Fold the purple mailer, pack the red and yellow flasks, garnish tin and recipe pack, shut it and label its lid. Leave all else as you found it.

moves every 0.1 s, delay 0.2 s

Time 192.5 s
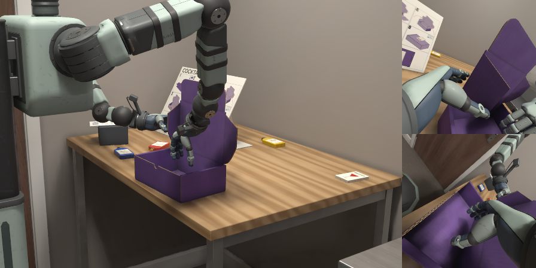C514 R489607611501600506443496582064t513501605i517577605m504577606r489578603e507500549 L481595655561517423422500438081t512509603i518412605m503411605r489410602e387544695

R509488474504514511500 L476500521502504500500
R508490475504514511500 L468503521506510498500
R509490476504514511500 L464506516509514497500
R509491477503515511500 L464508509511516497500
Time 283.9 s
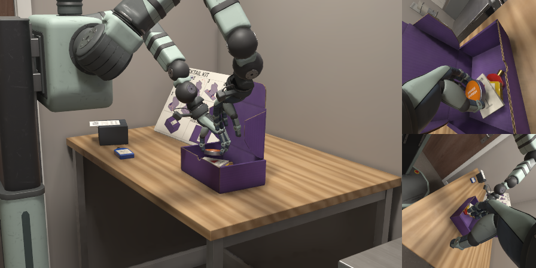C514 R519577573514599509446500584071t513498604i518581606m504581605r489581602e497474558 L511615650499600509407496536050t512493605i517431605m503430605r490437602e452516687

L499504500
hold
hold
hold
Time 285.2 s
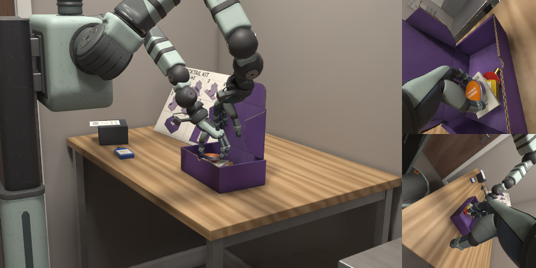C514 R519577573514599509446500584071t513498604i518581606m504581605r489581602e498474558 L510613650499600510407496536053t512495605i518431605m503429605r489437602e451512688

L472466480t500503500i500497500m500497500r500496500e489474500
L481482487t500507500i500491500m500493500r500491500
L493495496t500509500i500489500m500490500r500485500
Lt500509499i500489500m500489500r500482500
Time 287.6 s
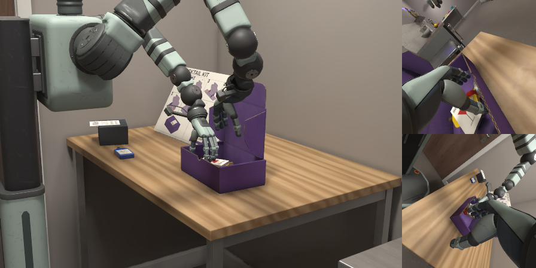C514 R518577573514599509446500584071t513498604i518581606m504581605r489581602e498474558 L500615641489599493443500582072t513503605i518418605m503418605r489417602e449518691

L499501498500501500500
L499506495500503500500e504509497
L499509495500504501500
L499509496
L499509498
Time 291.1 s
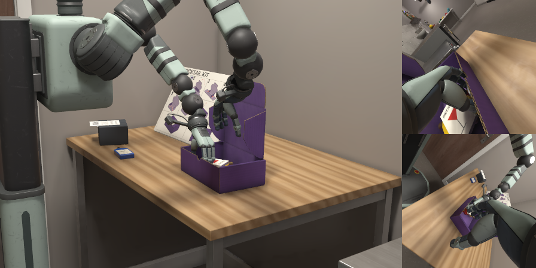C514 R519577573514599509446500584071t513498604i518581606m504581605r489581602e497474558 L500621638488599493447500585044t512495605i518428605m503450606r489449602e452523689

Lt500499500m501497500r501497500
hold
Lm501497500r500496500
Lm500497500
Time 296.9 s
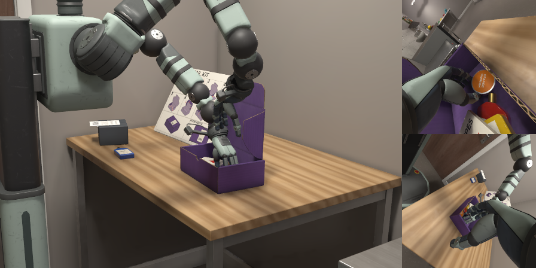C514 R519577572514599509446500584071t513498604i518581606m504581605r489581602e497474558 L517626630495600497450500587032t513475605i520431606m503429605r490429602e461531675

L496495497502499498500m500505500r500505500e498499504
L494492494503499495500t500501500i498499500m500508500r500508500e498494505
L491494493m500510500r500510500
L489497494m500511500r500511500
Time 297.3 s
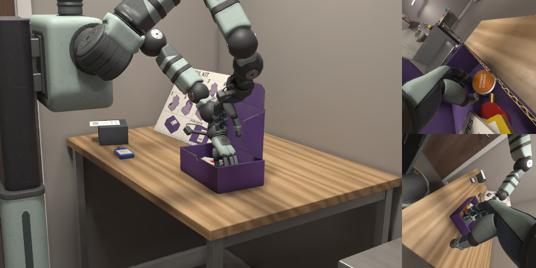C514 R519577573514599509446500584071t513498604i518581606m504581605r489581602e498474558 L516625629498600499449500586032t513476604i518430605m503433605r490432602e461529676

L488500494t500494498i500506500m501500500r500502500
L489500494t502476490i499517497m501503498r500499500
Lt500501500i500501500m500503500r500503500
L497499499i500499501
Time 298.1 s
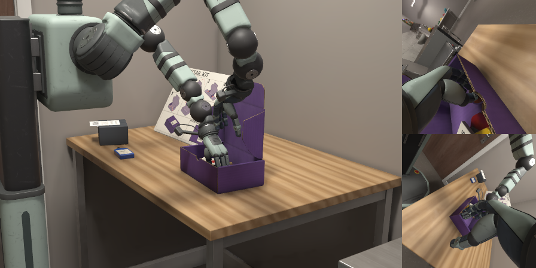C514 R518577573514599509446500584071t513498604i518581606m504581605r489581602e498474558 L511625626500600500449500586021t513474604i517437606m503445605r490445602e460528677

Lt500496499i500503499
Lt502480494i500511497m500506498
Lt503471487i500516494m500509496
Lt502480492i500511497m500506498
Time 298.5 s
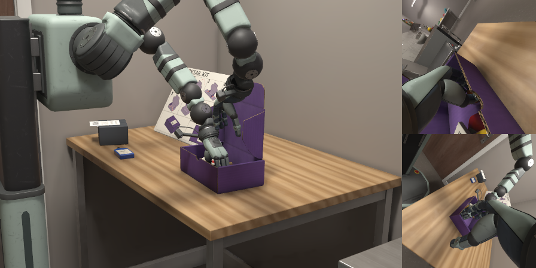C514 R518577573514599509446500584071t513498604i518581606m504581605r489581602e498474558 L511626626500600500449500586011t513470603i517446604m503447605r490445602e460529677

Lt498517505i500494502m500494502
Li500494503m500493503
L499500500i500494502
L501502501t500508502i500495502m500497502
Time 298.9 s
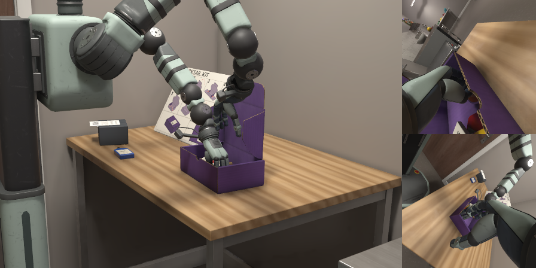C514 R519577573514599509446500584071t513498604i518581606m504581605r489581602e498474558 L511627626500600500449500586002t513465602i518451603m503449604r490445602e460529677

L503504503t500506501i500495501m500498501
L505504505t499506501m500498501
L507504506
L508504506m500498501
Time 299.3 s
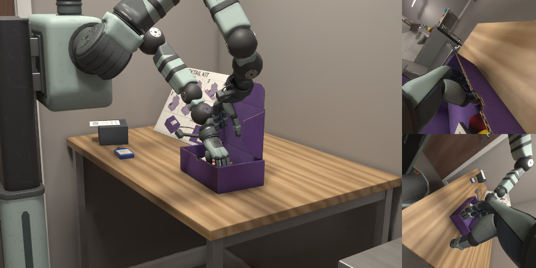C514 R518577572514598509446500584071t513498604i518581606m504581605r489581602e498474558 L512626626500600499450501586015t514474604i518446605m503446605r490445602e461530676

L508504506t497504501
L507504505
L505504505t496503501m500498500
Li499500501m500500499
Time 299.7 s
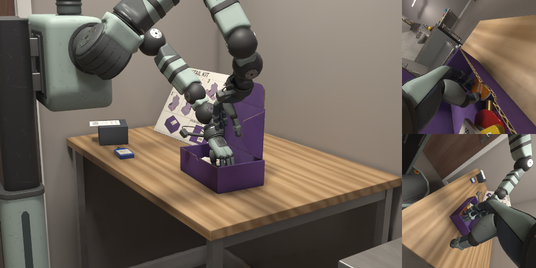C514 R518577572514599509446500584071t513498604i518581606m504581605r489581602e498474558 L516626627500600499449501586020t515477604i518444606m503445606r490445602e461530675

Li499501500
Lt494502501m500501500
Lt495501500
L499505502t494501500i500501500
Li501501500
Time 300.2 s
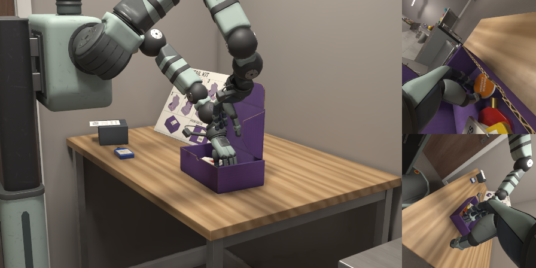C514 R518577572514598509446500584071t513498604i518581606m504581605r489581602e498474558 L517626628500600500449500586020t514477605i517444606m503445605r490445602e462530675

hold
L499502502t494504500i500498500m500497500r500497500
L497497503t494508500i500494500m500494500r500494500
L495493502498499499500t496513499i500491500m500491500r500491500
L492490500494498498500t502511500i500490500m500490500r500490500
L488490498490497498500t504506500
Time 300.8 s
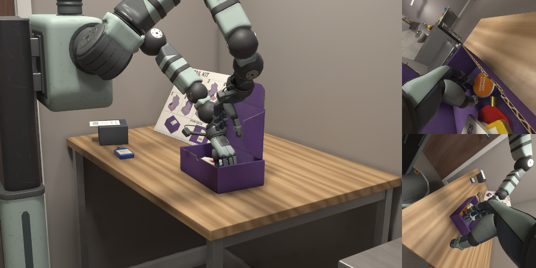C514 R519577573514599509446500584071t513498604i518581606m504581605r489581602e498474558 L517625628500600499449501586032t508484605i518440606m503439605r490439603e461529676

L485492498485496498500t504501500
L485496498484495498500
L486500498487496498500
L488503498491497499500
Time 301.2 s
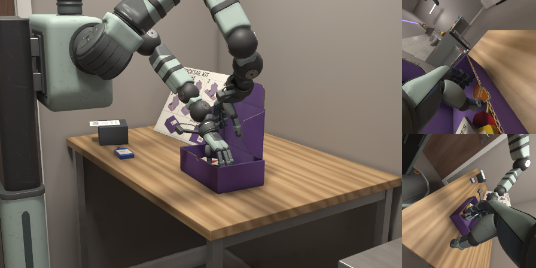C514 R518577573514599509446500584071t513498604i518581606m504581605r489581602e498474558 L511622626503598479444519581044t512489605i518433606m503432605r489432602e454532685

L490508498
L493511499498500501500
L497511500
L498510500
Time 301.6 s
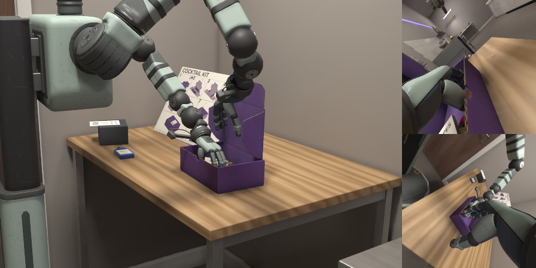C514 R518577573514599509446500584071t513498604i518581606m504581605r489581602e498474558 L507626626504596471442526577044t512489605i518433606m503432605r489432602e451537688

hold
hold
hold
L502500499501499499500e499504500
L506500498502499498500
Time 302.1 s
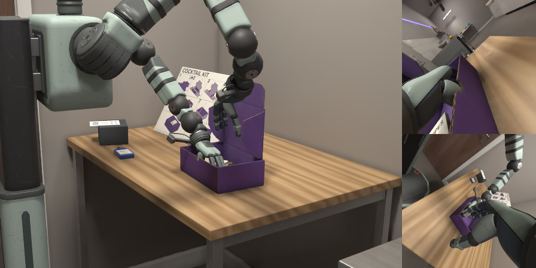C514 R518577573514599509446500584071t513498604i518581606m504581605r489581602e498474558 L507627626504596471442526577043t512488604i518433606m503432605r489432602e451539687

L508500499502498497500t500501500
L509500499502498496500
L509500499503498496500
L509500500503498496500
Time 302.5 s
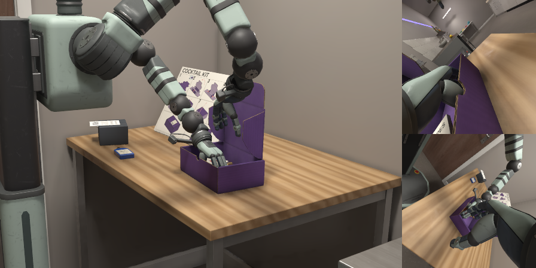C514 R518577573514599509446500584071t513498604i518581606m504581605r489581602e498474558 L510627625507596473441526577044t514489604i518433606m503432605r489432602e452540686

L507497501502498497500t498500500
L503492501501498498500
L500483502501498498500t498500500
L498475504501498498500
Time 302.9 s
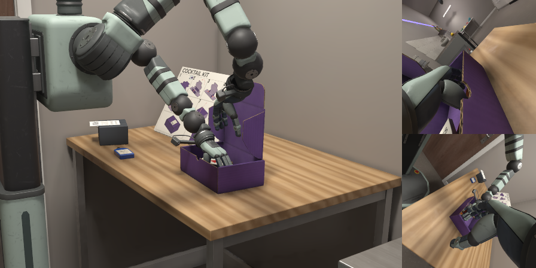C514 R519577573514599509446500584071t513498604i518581606m504581605r489581602e498474558 L514627625512597477440525576044t513490604i518433606m503432605r489432602e453539686

L498468506501497498500
L499466506501497498500t501499500
L499478503501498498500
L499492501
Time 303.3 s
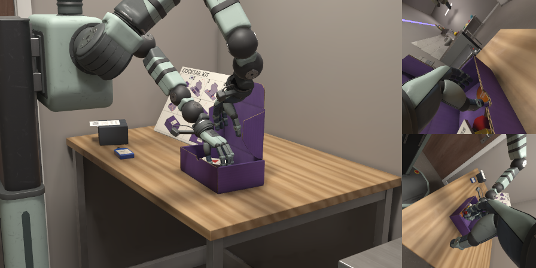C514 R518577573514599509446500584071t513498604i518581606m504581605r489581602e498474558 L514615627516597479438526574044t512490604i518433606m503432605r489432602e450529690

hold
hold
L484489502t500502500i500498500m500499500r500498500
L469478503t500505500i500495500m500495500r500495500e479483519
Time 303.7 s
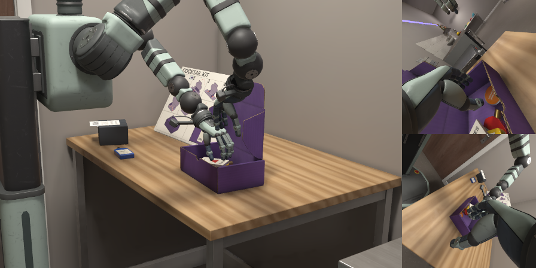C514 R519577573514599509446500584071t513498604i518581606m504581605r489581602e498474558 L514612628517596480437526573044t513489604i518433606m503432605r489432602e450527691

L464473504500500500500t500508500i500492500m500492500r500492500
L467475503t500510500i500490500m500490500r500490500
L480485501t500511500i500489500m500489500r500489500
L493496500t500511500i500490500m500489500r500490500
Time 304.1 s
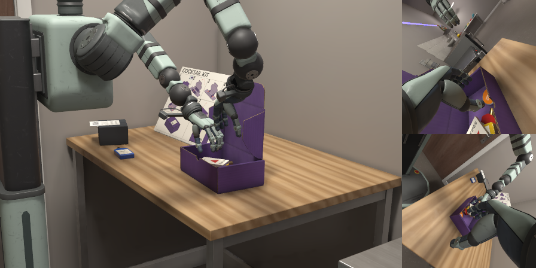C514 R518577573514599509446500584071t513498604i518581606m504581605r489581602e497474558 L502603629518596480437526573056t513495605i518426606m503426606r489426603e440519699

Lt500511498i500490498m500489499r500491500
L500500500r500493499
Lt500503499m500497500
Lm500499500
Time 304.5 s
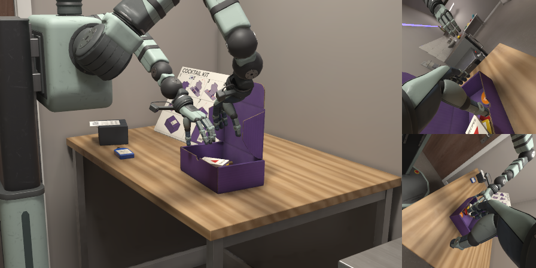C514 R519577573514599509446500584071t513498604i518581606m504581605r489581602e497474558 L499601630517597480437526573081t513510603i518412604m503411605r489412603e439518699

Lt500503499i500496498m500498499r500499500
Lt500510495i500488494m500492496r500495498
Lt500516491i500483489m500487492r500488493
Lt499516489i500485489m500486491r500486491
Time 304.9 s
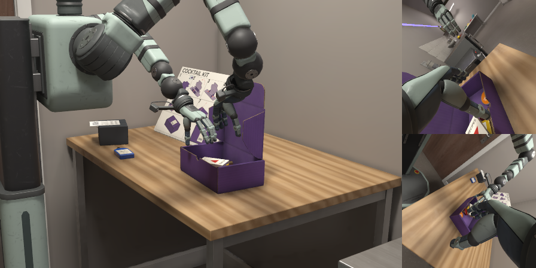C514 R518577573514599509446500584071t513498604i518581606m504581605r489581602e497474558 L499600630517597480437526573081t513512603i518409603m503409604r489409602e439518699

Lt500511490i500490491m500486489r500486489
Lm500491493r500490492
Lt500503497
Lt500501499
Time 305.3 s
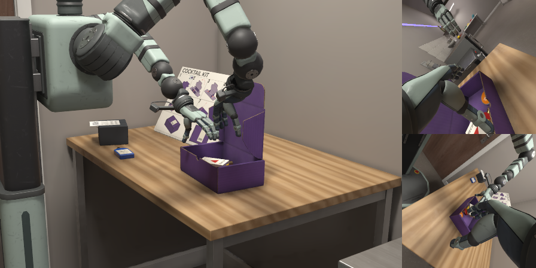C514 R518577573514599509446500584071t513498604i518581606m504581605r489581602e497474558 L499600630517597480437526573081t512530591i518391591m503392593r489393591e439518699

hold
R499500500500501501500
R499502502500503502500e503501493
R500505504499505504500e504501486
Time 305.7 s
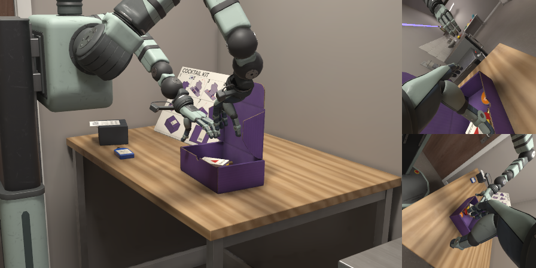C514 R518577573514599509446500584071t513498604i518581606m504581605r489581602e498474558 L499600630517597480437526573081t513531589i518390589m503389591r489390588e439518699

R501507506499507506500e505501480
R502507509499510507500e506502475
R503505513499512508500e506503470
R505502517499514509500e505505466
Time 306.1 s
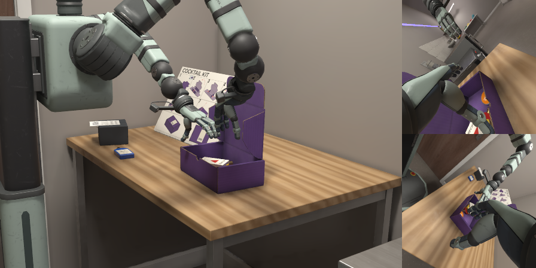C514 R519579575508599507454497589071t513498604i518581606m504581605r489581602e499474549 L499600630517597480437526573081t513531589i518390589m503389591r489390588e439518699

R507497520500516509500e504508462
R510490523500517509500e503510459
R513483524501518509500e502512458
R515475522502520509500e500515458
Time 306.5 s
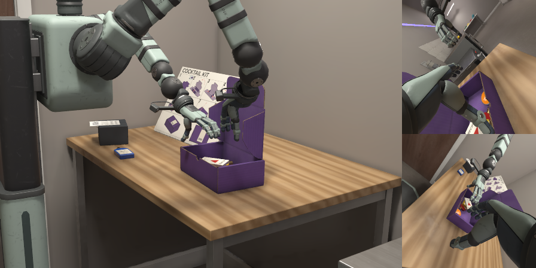C514 R522580583495600506476493597071t513498604i518581606m504581605r489581602e501477533 L499601630517597480437526573081t513531589i518390589m503389591r489390588e439518699

R517468519502521509500e498517459
R518463514503521509500e496519462
R518459509505522509500e495520465
R516458503505521509500e495520469
